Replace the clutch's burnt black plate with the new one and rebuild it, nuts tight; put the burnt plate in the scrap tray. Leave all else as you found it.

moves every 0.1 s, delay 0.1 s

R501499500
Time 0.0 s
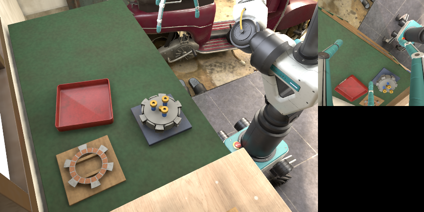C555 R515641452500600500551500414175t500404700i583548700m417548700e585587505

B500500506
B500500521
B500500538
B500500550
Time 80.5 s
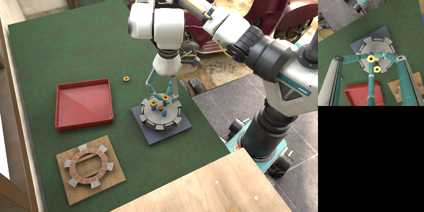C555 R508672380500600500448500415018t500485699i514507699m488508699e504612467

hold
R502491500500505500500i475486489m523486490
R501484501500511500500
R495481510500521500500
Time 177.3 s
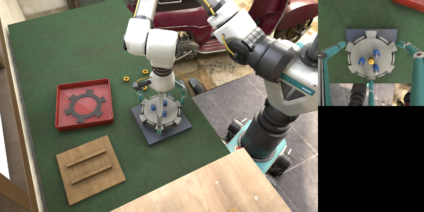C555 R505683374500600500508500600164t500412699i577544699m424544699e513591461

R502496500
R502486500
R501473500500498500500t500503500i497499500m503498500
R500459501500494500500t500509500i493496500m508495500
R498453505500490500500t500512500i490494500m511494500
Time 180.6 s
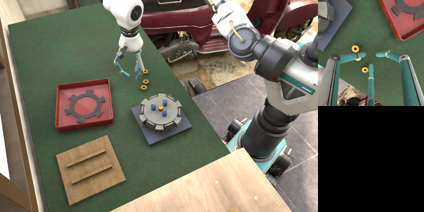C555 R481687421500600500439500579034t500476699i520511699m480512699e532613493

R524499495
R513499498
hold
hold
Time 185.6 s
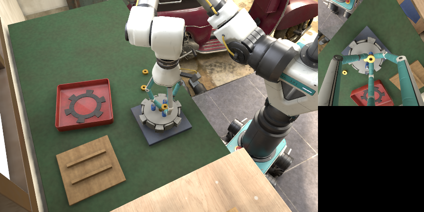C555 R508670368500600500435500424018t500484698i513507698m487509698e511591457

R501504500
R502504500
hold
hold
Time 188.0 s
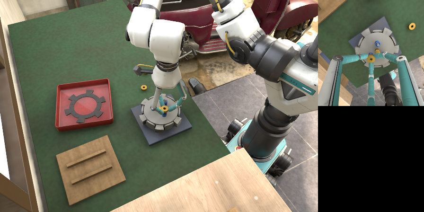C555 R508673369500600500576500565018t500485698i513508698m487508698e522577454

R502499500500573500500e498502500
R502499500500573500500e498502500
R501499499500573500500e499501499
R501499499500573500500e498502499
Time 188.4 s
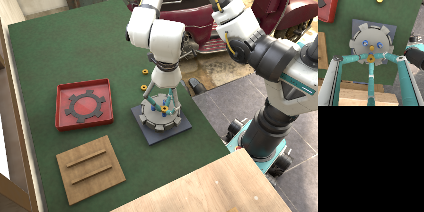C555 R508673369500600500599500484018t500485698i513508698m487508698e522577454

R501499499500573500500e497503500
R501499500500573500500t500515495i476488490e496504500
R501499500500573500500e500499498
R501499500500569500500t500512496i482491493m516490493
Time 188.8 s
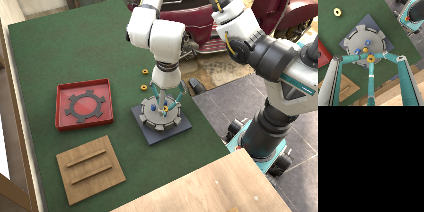C555 R508673368500600500552500415018t500484698i513508698m487508698e522577454

R501499500500550500500t500504499i494497498m506496498
R501498500500524500500t500499500i501500500m499500500
R501496500500486500500t500499500m499501500
R502494500500455500500m500499500e479524509
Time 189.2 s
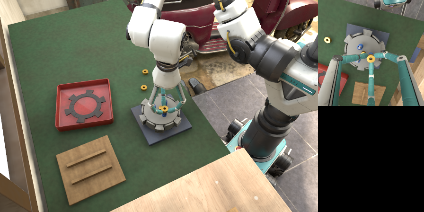C555 R508673368500600500514500401021t500483699i515508699m486509699e525573452

R502492500500434500500i500500499m500500499
R501491500500427500500t500497500i502501500m498501500
R501493500500425500500
R501496500500425500500i503502500m497502500
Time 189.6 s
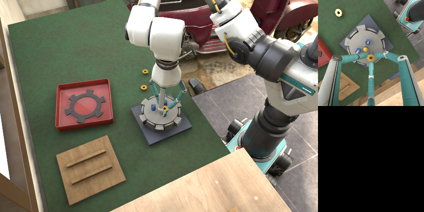C555 R508670368500600500584500445025t500480699i516509699m484510698e516584457

R502498500500425500500t500499500i503502500m497501500
R502499500500425500500t500499501i502502501m498501501e480527503
R502498500500424500500m498500501
R501499500500424500500t500499501i501501501
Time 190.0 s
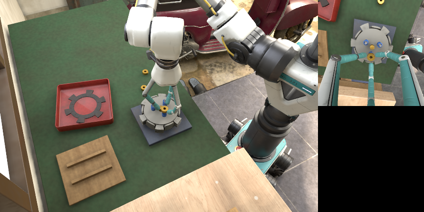C555 R508670368501600500595499531031t500478699i519511699m481511699e510592457

R501499500500424500500t500499500m499500500
R501499500499425500500e486523500
R501498500499425500500
R501499500499425500500
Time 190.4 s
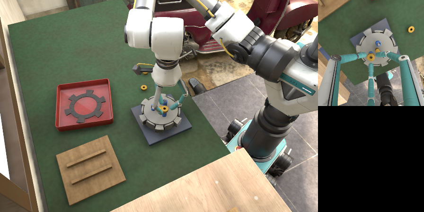C555 R508670368500600500535500594032t500477699i519511700m480511699e506598457

R502499500500424500500
R502499500500424501500
R502499500500424500500e491516499
R502499500500425500500
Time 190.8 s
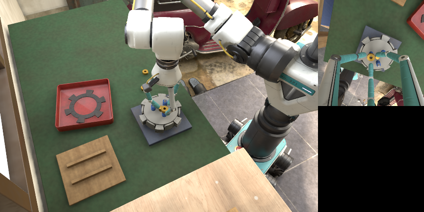C555 R508670368500600500448500585032t500477699i519511700m480511699e503602457

R501499500500425500500
R501498500500425500500t500502500i499499500m502499500
R501499500500424500500t500505499i493496498m506497499
R501501500500424500500t500501500i499499500m501499500e493515500
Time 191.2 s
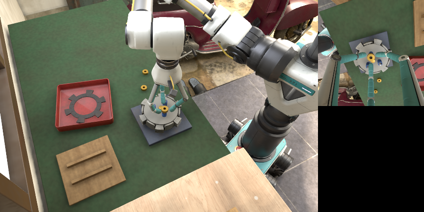C555 R508670368500600500401500513028t500480699i518510699m482510699e501606457

R501504500500424499500
R502505500500424499500
R502505500500425500500
R502504500500429500500
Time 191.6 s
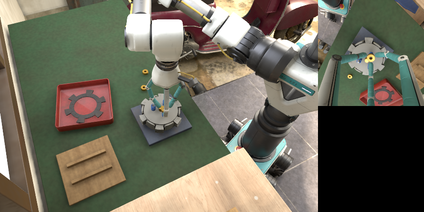C555 R508672368500600500428500430029t500479699i518510700m482510699e499610456

R502502500500449500500
R501500500500472500500t500503500i497499500m502499500
R501499500500489500500t500505500i496498500m504498500
R501499500500496500500i496497500
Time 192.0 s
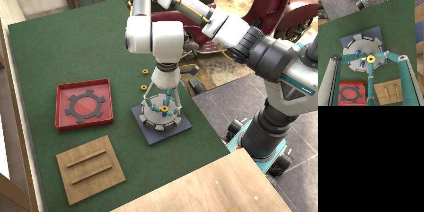C555 R508673369500600500466500406024t500482699i516509700m484509699e499611456

Rt500505500i496497500m504498500
Rt500500499i499500500m504498500
Rt500504499i495497498m504498499
Rt500511496i486492494m513493495
R502499500t500515495i482489492m516491493
hold
Rt500513496
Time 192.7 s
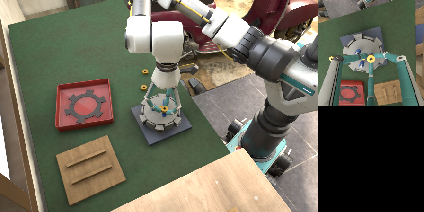C555 R508673369500600500467500405018t500485699i514508699m487508699e499611456

R502498500500502500500m515490494
R502498500500515500500e499504502
R502499500500538500500
R502499500500558501500
R502498500500569501500e502498502
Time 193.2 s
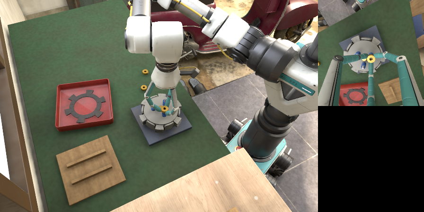C555 R508673369500600500436500423018t500485699i514508699m487508699e499610456

R502498499500573500500
R501499499500574500500
R501499500500574500500
R501499500500573500500i482490493m517490493
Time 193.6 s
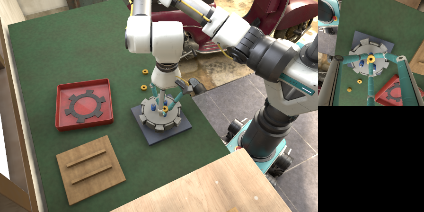C555 R508673368500600500400500499018t500485699i514508699m486508699e500608456

R501499500500573500500i483491494m516490493e503497503
R502499500500574501500
R502499500500574501500
R502498500500574501500i482490493m517489493
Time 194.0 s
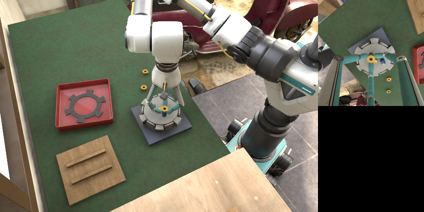C555 R508673368500600500427500568018t500485699i513508699m487508699e501606457

R501499500500574500500t500513496e505493502
R501499500500574500500t500512496i483491493m516490493
R501499500500574500500
R501498500500574500500
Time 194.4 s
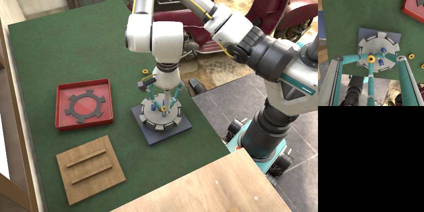C555 R508673368500600500516500599018t500485699i513508699m487508699e504601457

R502499500500573500500e507490501
R502499500500573500500
R501499500500574500500
R501498500501574500500e510485499
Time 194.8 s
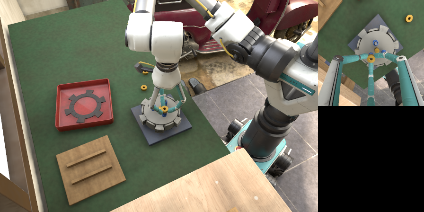C555 R508673368500600500586500551018t500485699i513508699m487508699e508596458

R502498500501574500500
R501499500501574500500
R502499500500574501500e514481498
R502499500500573501500
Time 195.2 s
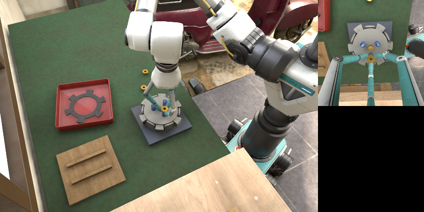C555 R508673368500600500597500477018t500485699i513508699m487507699e511591457

R502499500500573500500
R501498500500574500500
R501498500500562500500t500506498i492495497m508495497
R501498500500539500500t500499500i500500501m501500500
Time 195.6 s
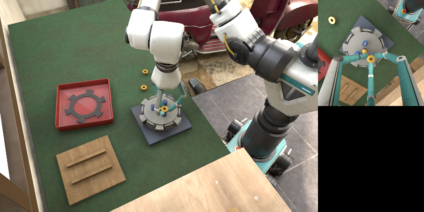C555 R508673368500600500537500407018t500484699i513508699m486507699e520579454

R501497500500505500500i501500500m499500500e497503501
R502495500500469500500t500499500i501501500m499500500e485518506
R502493500500443500500
R501491500500429500500t500499500m500501500
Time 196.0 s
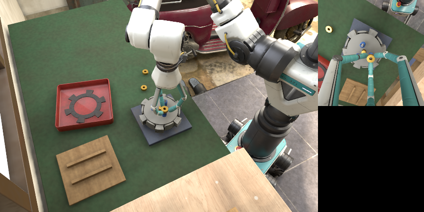C555 R508672368500600500554500416022t500482699i515509699m484508699e518582456

R501492500500425500500t500496500i503502500m497502500
R501495500500425500500
R502497500500425500500i503502500m497502500
R501498500500425500500i502501500e481526503
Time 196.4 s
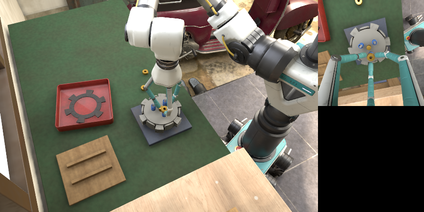C555 R508671368500600500599500488030t500478699i518510699m482510699e512590457

R502499500500424500500m499501500
R501499500500424500500
R501499500499424500500t500499500
R501499500499425500500
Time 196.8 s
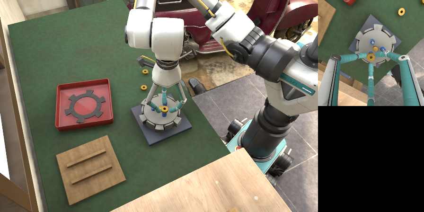C555 R508670368500600500571500571031t500478699i519511699m481511699e507597457

R502499500500425500500e489519501
R502499500500425500500
R501499499500424500500
R501498500500424500500
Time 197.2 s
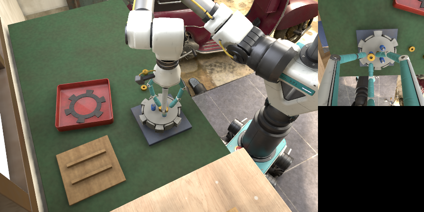C555 R508671368500600500489500599032t500477699i519511699m481511699e504602457

R501498500500424500500
R502499500500425500500e492515500
R501499500500425500500
R502499500500425500500
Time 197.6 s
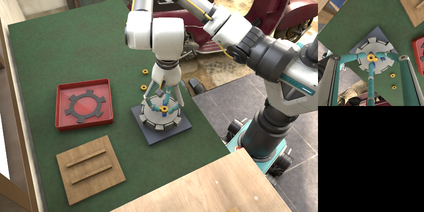C555 R508671368500600500415500553032t500477699i519511699m481511699e501605456

R502499500500424500500i499499500m502499500
R502500500500424500500t500505499i492496498m508496498
R501502500500424500500t500501500i499500500m501500500e493515500
R501504500500424500500t500504499i495497498m505497498
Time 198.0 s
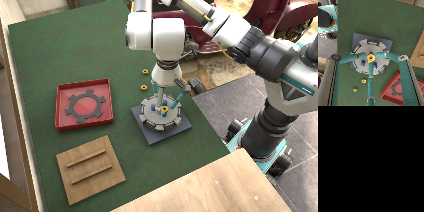C555 R508671368500600500406500467023t500480699i515509698m485509698e500608456

R501506500500425500500t500499501i504502501m496502501
R502505500500425500500
R502504500500438500500
R501501500500460500500
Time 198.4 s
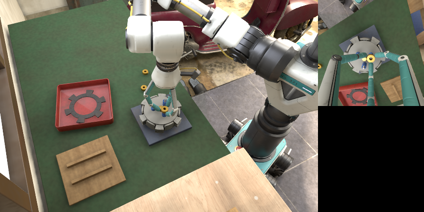C555 R508673368500600500464500407029t500479699i518510699m482510699e498612456

Rt500505500i496498500m504498500
R501499500500494500500i496498500
R502499500500498500500t500505500i496498500m504498500
Rt500500499i496498500m504498500
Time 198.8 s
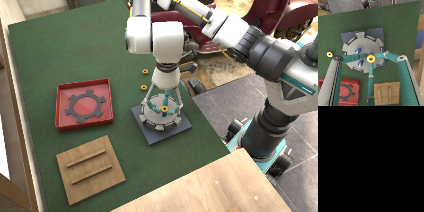C555 R507673368500600500479500402022t500483700i515509699m485509699e498612456

Rt500499500i501500500m504498500
Rt500507498i492495497m508495497
Rt500515495i483490493m517490493
Rt500515495
hold
R502498500500501500500m517490493
R502498500500506500500i483490494
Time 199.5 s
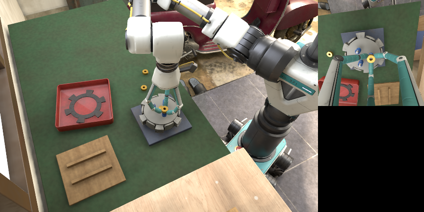C555 R508673369500600500480500402018t500485699i513508699m487508699e498612456

R502498500500527500500i483490493e500503502
R502498499500550500500t500514496i482490493m518489492
R502498499500566500500
R501498500500573500500t500515495i481490492e502498501
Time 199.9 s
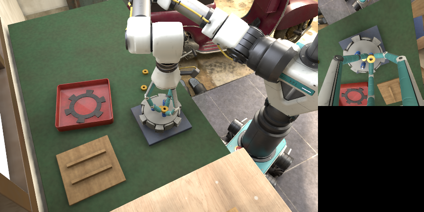C555 R508673368500600500438500422018t500485699i513508699m487508699e499611456

R502498500500575500500t500517494i479489491m521487490
R501499500500575500500t500518493i477488490m523486489
R501498500500575500500t500519493i477487490
R501498499500575500500
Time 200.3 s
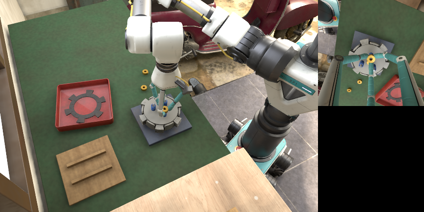C555 R508673369500600500401500488017t500485699i513508699m487508699e499610457

R501498499500575500500e503496501
R501498499501575500500
R501498500501576500500
R501498500500576501500
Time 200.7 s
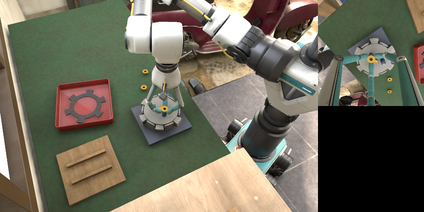C555 R508673368501600500436500577017t500485699i513508699m487508699e501606457

R502498500500576501500e505493503
R502498500500575501500
R501499500500575500500
R501498500500575500500
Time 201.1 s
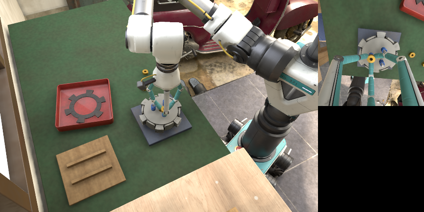C555 R508674368500600500521500598017t500485699i513508699m487508699e504602457

R501498500500575500500t500518494i476488490e507491502
R502498500500575500500
R502498500500575500500
R502498500500575500500e509486500
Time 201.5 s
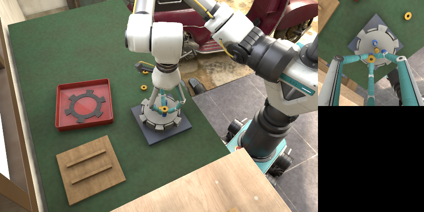C555 R507674368500600500589500546017t500485699i513509699m487508699e507597458

R502498500501575500500
R502498500501576500500
R502498500500576500500e514481498
R502498500500575501500
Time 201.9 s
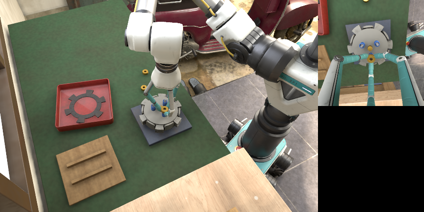C555 R508674368500600500591500459017t500485699i513508699m487508699e511590457

R502499500500575500500e516480497
R502498500500571500500t500514496i482491493m518490493
R501498499500552500500t500505499i494497498m506497498
R501498499500525500500t500499500i501500500m499500500
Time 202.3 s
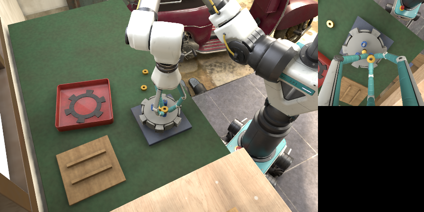C555 R508674368500600500533500405018t500484699i513508699m487508699e518582455

R502496500500486500500t500499500i501501500m499501500
R501494500500454500500t500501500i499500500m501500500e483522506
R501492500500434500500t500501500i499500500m501500500e479528507
R501491500500427500500t500498499i503502500m498501499e479529506
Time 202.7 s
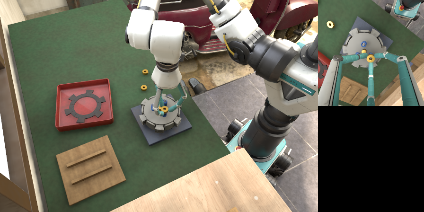C555 R508673368500600500555500417022t500482700i514509699m485509700e517583456

R502493500500425500500t500496499i504502500m496502500
R502496500500425500500t500496499m497502500
R501498500500425500500t500498500i503501500m497501500
R501499500500425500500t500499501m499501500
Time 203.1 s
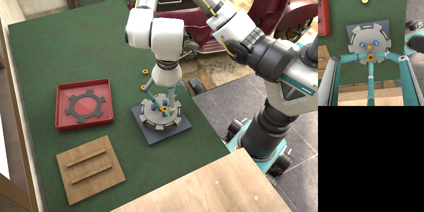C555 R508671368500600500600500501030t500478699i518512699m482511699e509593457

R501499500499424500500m499501500
R501499500499424500500e487522502
R501499500500424500500
R502499500500425500500
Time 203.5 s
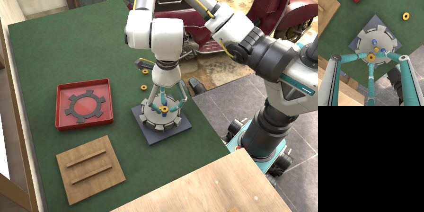C555 R508671368500600500561500579032t500478700i519512699m481511699e505599457

R502499500500425500500
R502499500499425500500e491517501
R501499500500424500500
R501499500499424500500
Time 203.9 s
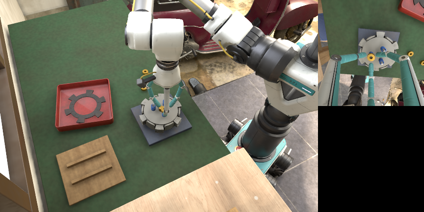C555 R508671368500600500488500599032t500478700i519512699m481511699e503602457

R501498500500424500500e492515499
R502499500500425500500
R502499500500425500500
R501499500500425500500t500501500i500499500
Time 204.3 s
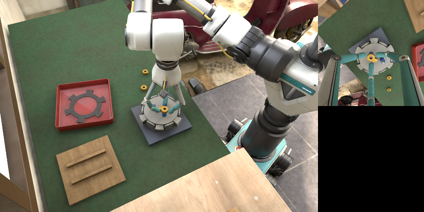C555 R508671368500600500410500543032t500478700i519512699m481511699e501607456

R501499500500424500500t500506498i494496498m506496498
R501501500500424500500t500501500i499499500m501499500e494514501
R502504500500424500500
R502505500500424500500
